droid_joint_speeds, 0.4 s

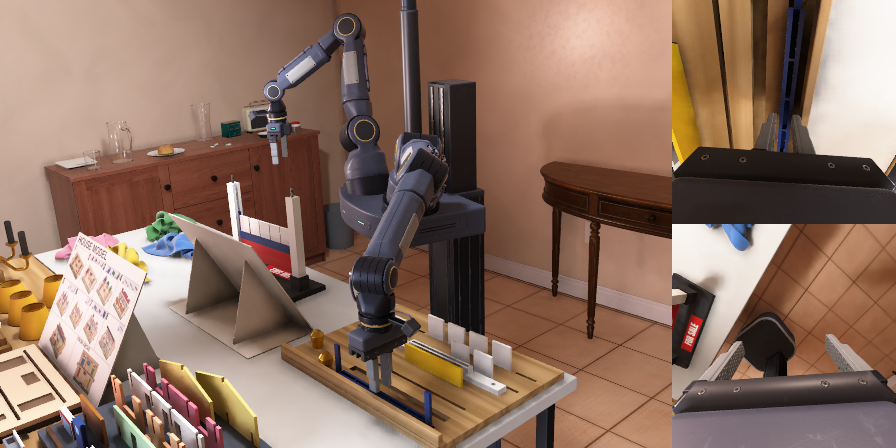R joints 3 -6 -30 119 -24 56 10, 269 -410 298, 0 0 -100, -52 -85 0, 110. L joints 62 68 26 34 141 -66 64, 415 703 53, 0 0 -100, 95 30 0, 20. Torso joints 586. Base. Camera 865 1778 737, -32 -90 -29, -93 35 -7

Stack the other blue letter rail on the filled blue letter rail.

[0.00, 0.00, 0.00, 0.00, 0.00, 0.00, 0.00, 0.00, -0.02, 0.07, 0.00, -0.09, -0.01, -0.01, -0.04, 0.82, 0.000, 0.000, 0.000, 0.000]
